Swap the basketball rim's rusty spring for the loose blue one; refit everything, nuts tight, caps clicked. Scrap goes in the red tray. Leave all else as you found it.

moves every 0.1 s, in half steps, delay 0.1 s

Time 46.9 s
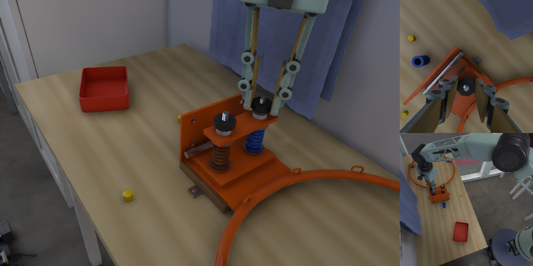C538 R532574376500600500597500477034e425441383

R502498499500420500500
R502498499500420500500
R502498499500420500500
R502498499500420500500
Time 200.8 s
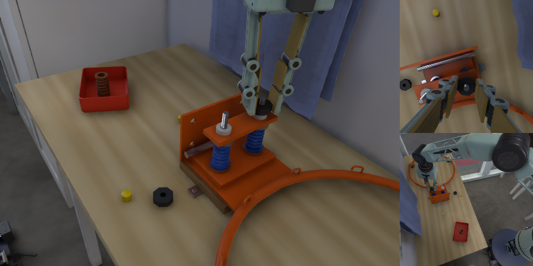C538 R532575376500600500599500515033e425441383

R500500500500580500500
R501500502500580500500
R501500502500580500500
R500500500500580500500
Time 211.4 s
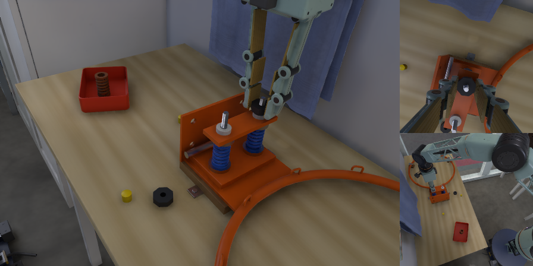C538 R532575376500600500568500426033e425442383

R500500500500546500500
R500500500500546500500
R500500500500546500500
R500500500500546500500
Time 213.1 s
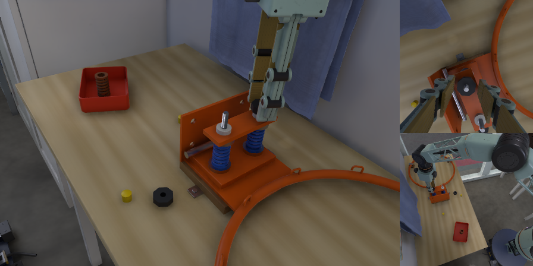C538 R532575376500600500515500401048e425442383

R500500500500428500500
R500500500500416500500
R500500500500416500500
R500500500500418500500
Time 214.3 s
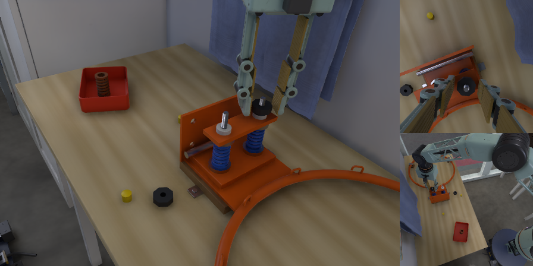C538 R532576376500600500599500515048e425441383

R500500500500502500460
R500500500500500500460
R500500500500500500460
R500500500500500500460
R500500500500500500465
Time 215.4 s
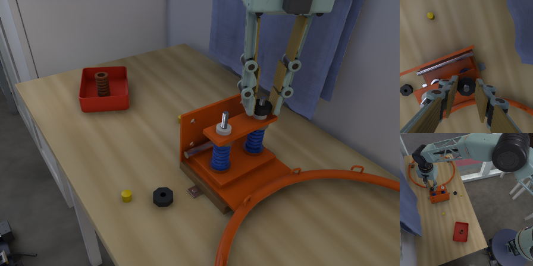C538 R532576376500600500599500514033e425441383

R500500500500548500500
R500500500500548500500
R500500500500538500500
R500500500500528500500
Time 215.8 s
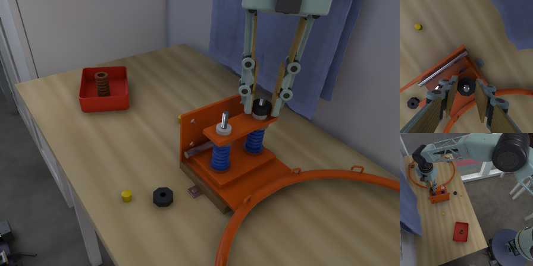C538 R532576376500600500599500486033e425441383

R500500500500520500500
R500500500500518500500
R500500500500520500500
R500500500500520500500
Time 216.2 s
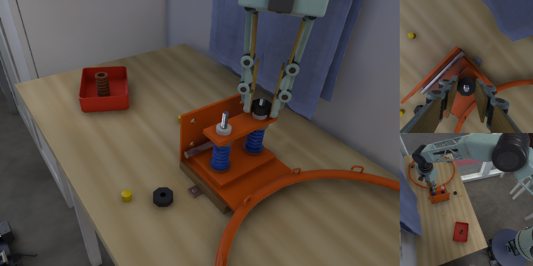C538 R532576376500600500596500472033e425441383

R500500500500520500500
R500500500500520500500
R500500500500522500500
R500500500500522500500
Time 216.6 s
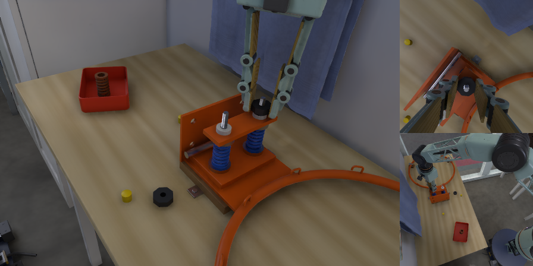C538 R532576376500600500592500461033e425441383

R500500500500520500500
R500500500500520500500
R500500500500522500500
R500500500500522500500
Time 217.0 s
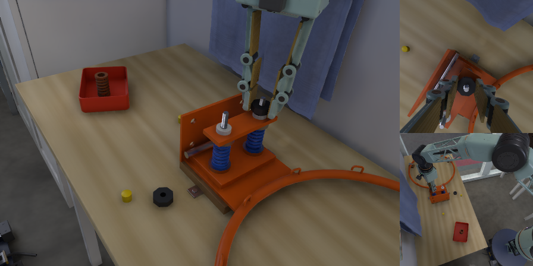C538 R532576376500600500587500451033e425441384

R500500500500520500500
R500500500500496500500
hold
hold
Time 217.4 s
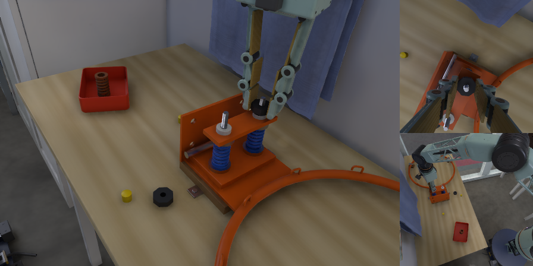C538 R532576376500600500583500445033e425442383

hold
hold
R500500500500496500514
hold
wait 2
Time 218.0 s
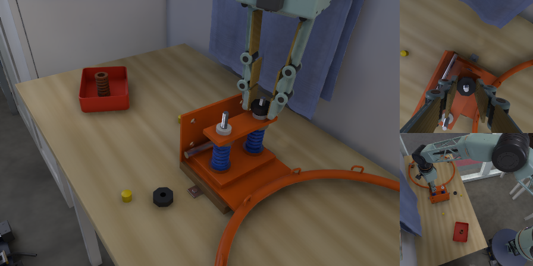C538 R532576376500600500584500446041e425441383

hold
hold
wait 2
R500476500
R499454498501498502500
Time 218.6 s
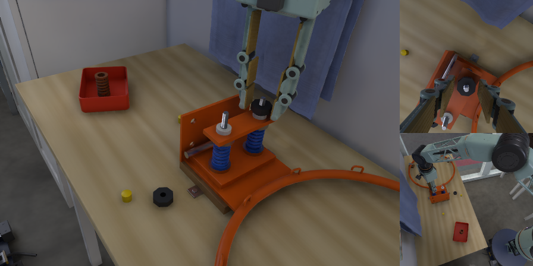C538 R532576376500600500585500447048e425441383

R493448497501484502500
R485462490501466502500
R463468478500448500500
R443466462500436500500
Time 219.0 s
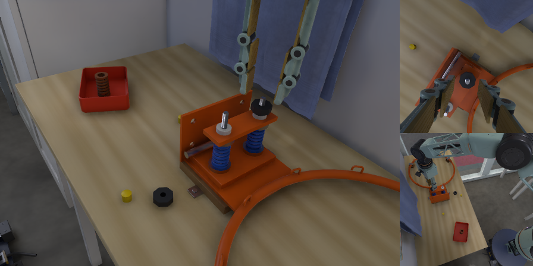C538 R531566375500600500591500458048e422436383

R425470452501432502500
R418482448501430502500
R415498446501430502500
R416512448499430503500
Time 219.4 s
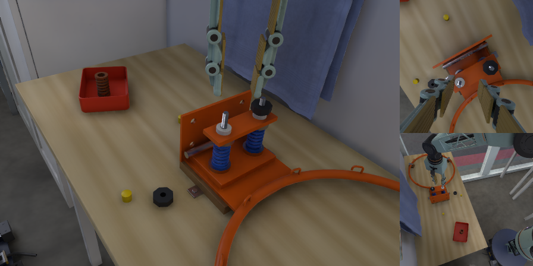C538 R516561366501600500600499507048e411421378

R424536450499430503500
R430554456500430504500
R442572460498432504500
R454584469498432504500
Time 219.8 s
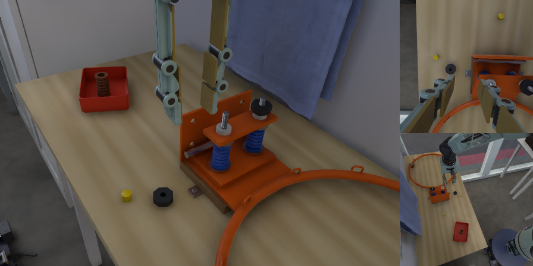C538 R499567355501600501582498557048e404413371

R465592481499430503500
R477596485499430503500
R486592492498430501500
R492582495497430499500
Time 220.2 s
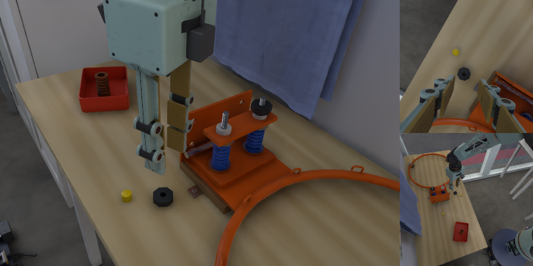C538 R491587350500600501543499590048e409420366

R495558499499432498500
R498536501500436500500
R500516500500460500500
hold
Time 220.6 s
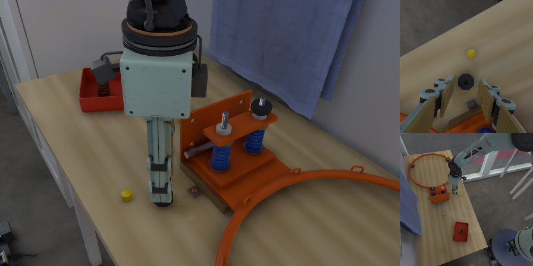C538 R490600350499600500493500600048e414427365

hold
hold
R500516500500504500500
R500530500500506500500
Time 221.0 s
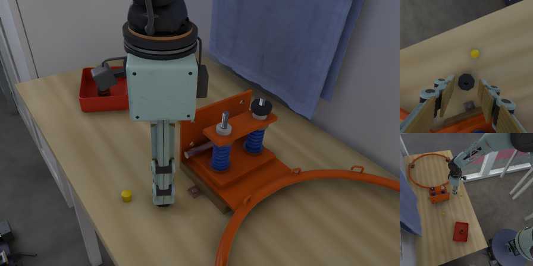C538 R490601350500600500487500599048e414428365

R500536500500506500500
R498528501
R500516500
hold
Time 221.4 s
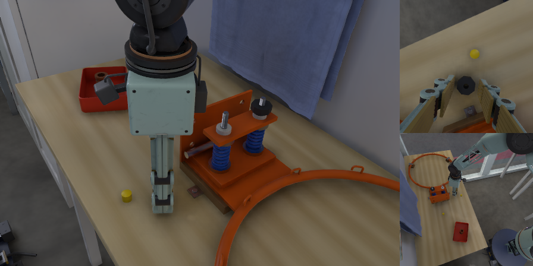C538 R490607350499600500490500600048e417432365

hold
hold
R500500500500500500482
hold
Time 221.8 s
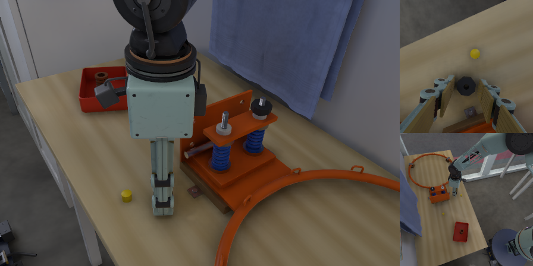C538 R490608350500600500490500600048e417432365

hold
hold
R500500500500500500493
R500500500500500500493
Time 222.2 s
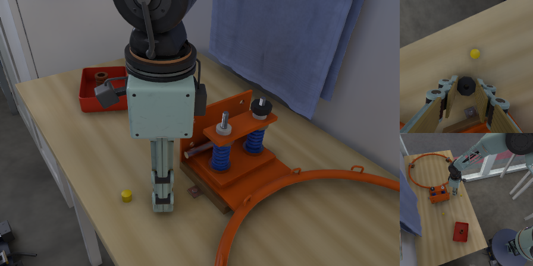C538 R490608350500600500490500600034e417432365

R500500500500500500504
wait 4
R500478500500474500500
R500454500500448500500
R501432502500432500500
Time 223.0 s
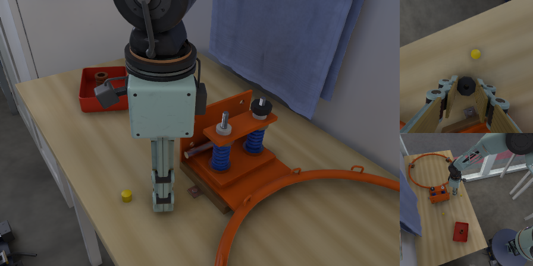C538 R490607350500600500483500599034e416431365

R504428502500424500500
R507424503501420502500
R510422506501420502500
R517424509501420502500
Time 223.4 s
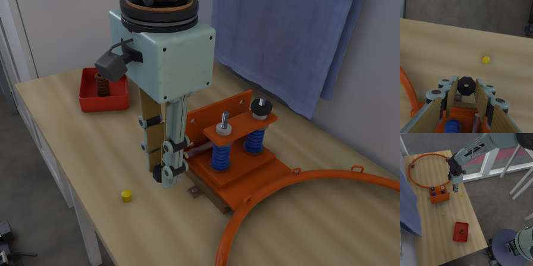C538 R491591350500600500433500574034e410422366

R521426511500420500500
R527428514500420500500
R534434517500420500500
R541442522500420500500
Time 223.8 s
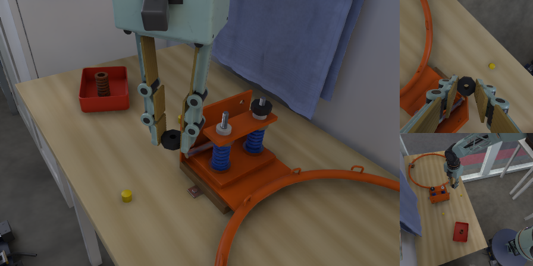C538 R495575352500600500403500523034e405415369

R546454526500420500500
R552470529500420500500
R555484530500418500500
R551500528500418500500
